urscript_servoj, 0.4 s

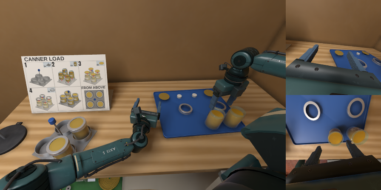R joints 80 101 -86 108 90 -85 -161, 309 -522 150, -1 0 -100, -21 -98 1, 80. L joints 55 -12 -101 65 -47 -47 -67, 493 -271 113, 76 -65 0, -65 -76 -1, 94. Torso joints 468. Base. Head -27 40. Camera 104 -39 545, 68 -35 -65, -46 -89 0
servoj([1.4004, 1.7564, -1.5078, 1.8766, 1.5677, -1.4749, -2.8108]) # right
rq_move(69) # right
servoj([0.9557, -0.2061, -1.7713, 1.1346, -0.8222, -0.8166, -1.1777]) # left
rq_move(38) # left
set_torso([0.468])
set_base([0.000, 0.000, 0.0000])
set_head([-0.4781, 0.7044])

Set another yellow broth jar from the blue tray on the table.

servoj([1.3787, 1.7748, -1.5341, 1.8602, 1.5625, -1.4271, -2.8803]) # right
set_head([-0.4757, 0.7037])
